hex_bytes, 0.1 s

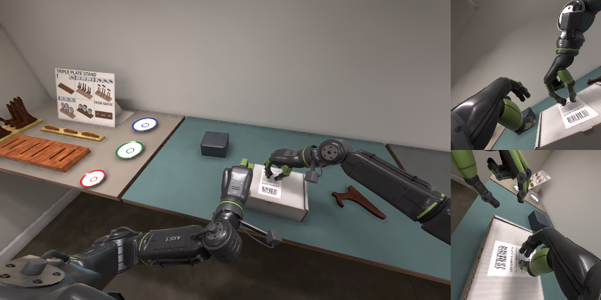R 169 483 412, -13 99 9, -79 -16 59, 11, tips 13 32 125, 24 59 126, 6 58 126, -10 40 66, -22 39 59. L 65 417 352, 22 64 73, -15 76 -63, 40, tips 15 -20 124, 24 -75 126, 6 -74 125, -10 -40 66, -21 -39 60. Base. Camera 591, 0 66 75, 100 0 0

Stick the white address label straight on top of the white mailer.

8097F0857800800800E9D80080080080080080080080080080080080080080080078D7BB7D280080080094F800800800800800800800800800800800800800800800800800800
